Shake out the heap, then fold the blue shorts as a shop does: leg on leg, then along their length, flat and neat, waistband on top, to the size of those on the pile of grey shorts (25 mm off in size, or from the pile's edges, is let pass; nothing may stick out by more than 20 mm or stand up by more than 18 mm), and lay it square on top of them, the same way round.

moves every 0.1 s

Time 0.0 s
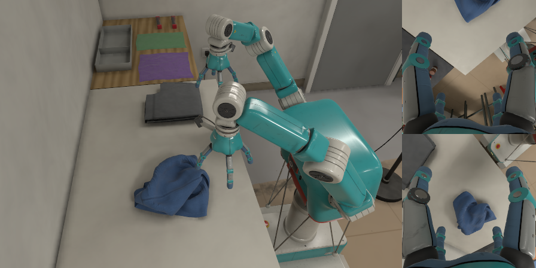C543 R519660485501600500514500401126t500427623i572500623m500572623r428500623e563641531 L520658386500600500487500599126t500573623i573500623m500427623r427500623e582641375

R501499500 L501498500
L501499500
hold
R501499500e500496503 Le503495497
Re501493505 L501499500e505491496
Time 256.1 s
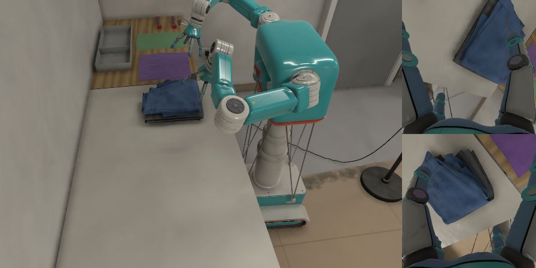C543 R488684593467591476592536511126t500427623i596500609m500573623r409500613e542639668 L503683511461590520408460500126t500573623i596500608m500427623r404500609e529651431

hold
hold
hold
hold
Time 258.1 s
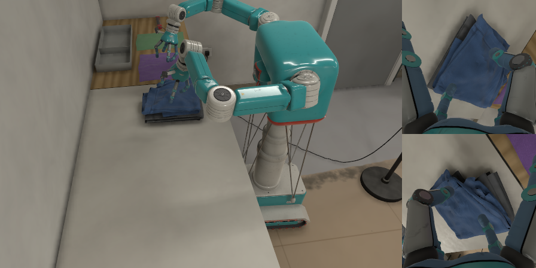C543 R461691588470590468593535513052t500464623i596500609m500530624r408500612e527648657 L474689521460591513409459501073t500546623i596500609m500459623r406500611e521654449

Rt500502499m500494498 Lr497500497
Rt500509497i498500502m500483494r498500498
Rt500503499i501500500m500496499r496500497 L501499500
Rt500511497i498500502m500488496r498500498 Lt500502501i500500499m500498501r498500498
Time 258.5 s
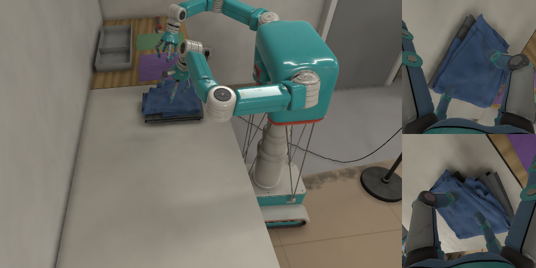C543 R461691588470590468593535513032t500473622i596500609m500518620r408500612e527648657 L474689521460591513409459501072t500543623i595500609m500457623r406500611e521654448

Rt500516494i495500504m500483491r501500500 Lt500509502i495500504m500491502r503500503
Rt500519492i493500506m500478487r504500503 Lt500516502i487500509m500481502r512500508
Rt500514494i494500504m500485491r504500503 Lt500524500i482500511m500478500r518500511
Rt500506498i496500503m500494497r503500502 Lt500521498i484500508m500478498r518500509
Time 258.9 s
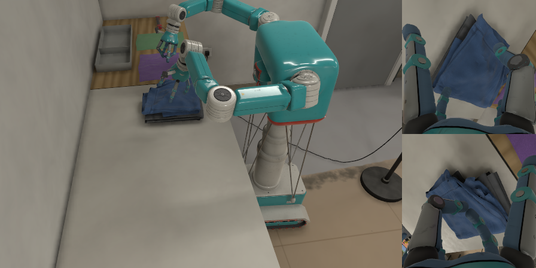C543 R461691588470590468593535513000t500491615i588500615m500501611r413500616e528648657 L474689521460591513409459501104t500559626i582500620m500441625r416500618e521654448

Ri497500502m500500501 Li491500504
Ri495500503r501500500 Lt500507498i498500500
Ri497500502 Lt500503499i502500498r502500501
Ri497500502m500499500 Lt500501500i503500498
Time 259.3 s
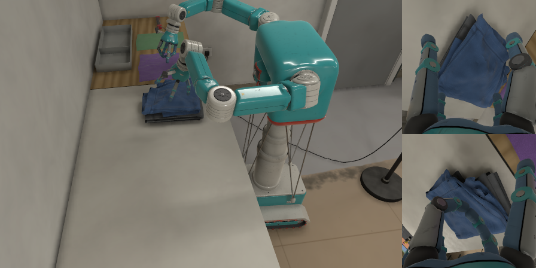C543 R461691588470590468593535513000t500491616i584500618m500502612r418500620e528648657 L474689521460591513409459501126t500573623i569500626m500427623r427500623e521654448

Rt500488507i510500493m500519511r488500491 Li504500497
Ri512500491m500521511r484500488 Li504500497
Rt500479509i506500496m500530512r490500493 Li504500497
Rt500467507i492500505m500537508r504500503 Li504500497
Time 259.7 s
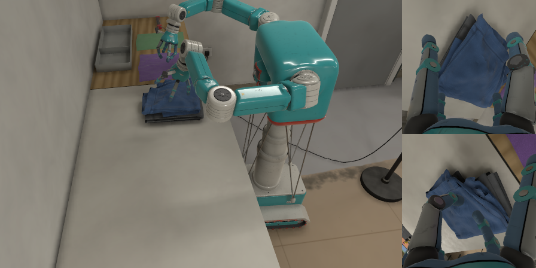C543 R461691588470590468593535513029t500478623i593500612m500520623r408500613e528648657 L474689521460591513409459501126t500573623i569500626m500427623r427500623e521654448

Rt500454502i483500511m500547502r516500510 Li504500497
Rt500458497i482500510m500541498r518500510 Li504500497
Rm500528495r513500506 Li504500497
Rt500489496m500513496 Li504500497
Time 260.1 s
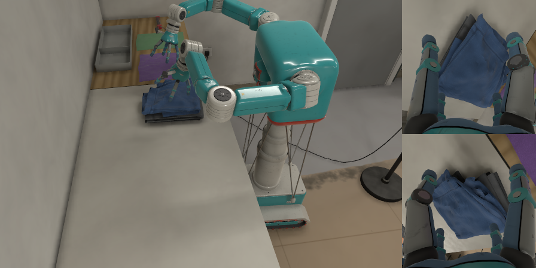C543 R461691588470590468593535513124t500430625i575500623m500568625r425500623e528648657 L474689521460591513409459501126t500573623i568500626m500427623r427500623e521654448

Li504500497
Rt500498499 Li504500497
R501498500499501499500t500508500i492500500m500493500r508500500 L502499502500501500500t500492500i497500497m500508500r508500500
R502499499498502498500t500513500i488500500m500488500r512500500 L503499506501503499500t500488500i492500497m500512500r512500500
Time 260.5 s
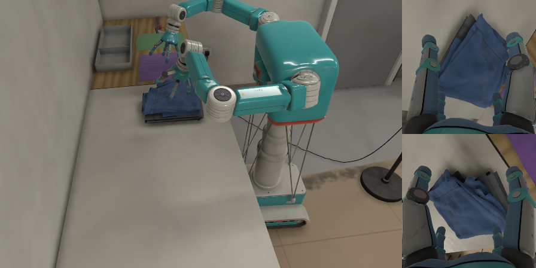C543 R461691588470590468593535512126t500428623i571500624m500571624r429500623e528648657 L474689522460591513409459502126t500571624i568500626m500429624r429500623e521654449

R502500498497504497500r511500500 L505500509502505499500m500511500r512500500
R502500498497505496500t500509499i490500499m500490499r511500499e500497499 L505501510502506499500t500491499i496500497m500510499r511500499
R502500498497505496500t500506500i490500500m500490500r511500500 L505501511502507499500t500494500i492500499m500510500r511500500
R503499498496505496500t500505500i489500500m500489500r511500500 L505501511502507498500t500494500i490500500m500511500r512500500
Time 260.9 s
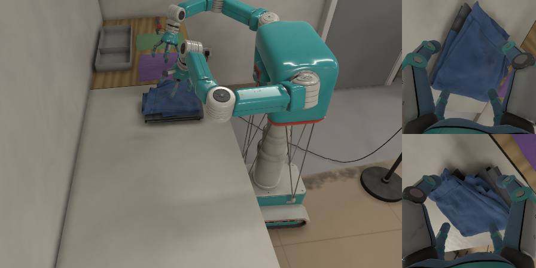C543 R462692587473590466595530505101t500443623i557500623m500556623r444500623e527647657 L476690526463591519408461509101t500558623i558500623m500443623r444500623e521656450

R503500498496506496500t500505500i489500500m500489500r512500500 L506501512502508498500t500494500i489500500m500512500r513500500
R503500498496506496500t500506500i489500500m500489500r512500500 L506502512503508499500t500493500i489500500m500511500r512500500
R502500497496506495500t500507500i489500500m500489500r512500500 L505503512503508499500t500493500i489500500m500511500r512500500
R502501498496506495500t500508500i488500500m500488500r512500500 L505503512503508498500t500492500i489500500m500512500r512500500
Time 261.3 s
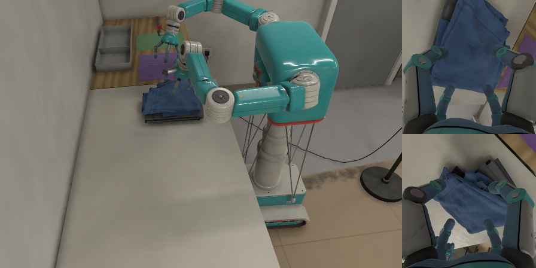C543 R463692586476590463597524494081t500449623i544500624m500544623r458500623e527648657 L478692531468591526409462518081t500550623i545500624m500456623r458500623e520658451

R503501498496506495500t500509500i488500500m500488500r512500500 L505503512503508498500t500492500i488500500m500512500r512500500
R503501498496506495500t500509500i488500500m500488500r512500500 L506503512502508498500t500492500i488500500m500512500r512500500
R503501497496506495500t500512500i488500500m500489500r505500500 L506504512502508498500t500489500i487500500m500511500r505500500
R504502497496506495500t500512500i494500500m500494500r506500500 L505504513503509499500t500488500i494500500m500506500r505500500
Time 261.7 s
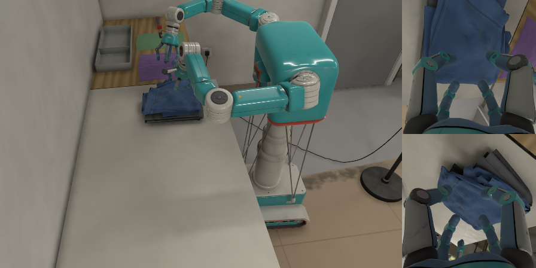C543 R464693585479589459598516484057t500461623i531500624m500530624r470500623e527649657 L480694537474591533411465528057t500540624i532500624m500470624r471500623e520661454

R504502498496507495500t500512500i495500500m500495500r504500500 L505504513503509499500t500488500i494500500m500505500r503500500
R503502498496507495500t500503499i494500498m500494498r507500498 L505504512503509498500t500497499i493500498m500507498r506500499
R503502497495507495500t500511496i481500492m500481492r520500492 L504505512503509498500t500489496i480500492m500519492r519500493
R503502497495507495500t500502499i497500499m500497499r503500499 L504505512503509498500t500497499i496500499m500503499r503500499
